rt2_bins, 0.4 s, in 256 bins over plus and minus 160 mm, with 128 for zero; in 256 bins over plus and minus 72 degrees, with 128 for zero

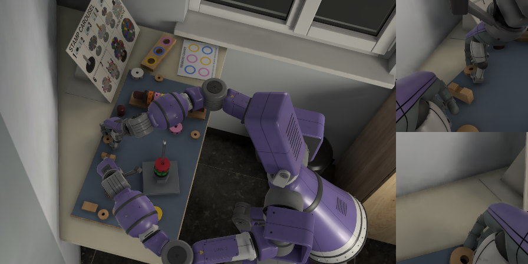R 745 -101 5, 22 26 -94, 76 -65 0, 20, tips 17 22 106, 17 69 108, 6 44 75, -10 40 66. L 661 30 32, -19 -28 -94, -82 58 0, 27, tips 16 -18 107, 16 -75 108, 6 -44 74, -10 -40 66. Base. Camera 390 740 1539, 2 -54 -84, -97 -21 12

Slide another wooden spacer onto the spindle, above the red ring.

0 128 128 128 128 128 128 246 128 135 126 129 121 126 128 128 124 128 128 125 128 128 128 128 128 128 183 128 128 128 128 128 128 128 128 128 128 128 128 128 128 128
